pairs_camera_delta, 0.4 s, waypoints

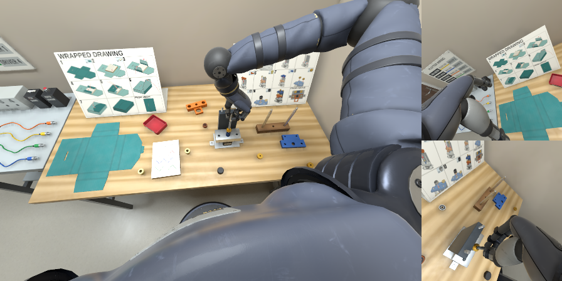R 78 -90 562, -21 55 81, 97 3 23, 0, tips 16 36 125, 21 49 123, 4 51 123, -10 40 66, -21 39 60. L -485 -116 276, 0 49 87, 36 81 -46, 96, tips 15 12 123, 23 -106 124, 6 -106 125, -10 -40 66, -21 -39 59. Base. Head -21 61. Camera 642, 0 -49 -87

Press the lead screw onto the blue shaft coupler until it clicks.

R: position x=+1 y=+7 z=+11 rotation rx=+2.0 ry=+6.8 rz=-3.8 grip=+15 thumb thumb_x=+0 thumb_y=-9 thumb_z=-1 index index_x=+0 index_y=+12 index_z=+1 middle middle_x=+0 middle_y=+12 middle_z=+1 ring ring_x=+0 ring_y=+0 ring_z=+0 little little_x=+1 little_y=+0 little_z=+0 | L: position x=+0 y=+0 z=+0 thumb thumb_x=+0 thumb_y=+0 thumb_z=+0 index index_x=-1 index_y=+0 index_z=+0 middle middle_x=+0 middle_y=+0 middle_z=+0 ring ring_x=+0 ring_y=+0 ring_z=+0 little little_x=+1 little_y=+0 little_z=+1 | base forward=+0 left=+0 turn_left=+0.0 | head pan=+0.1 tilt=+0.0
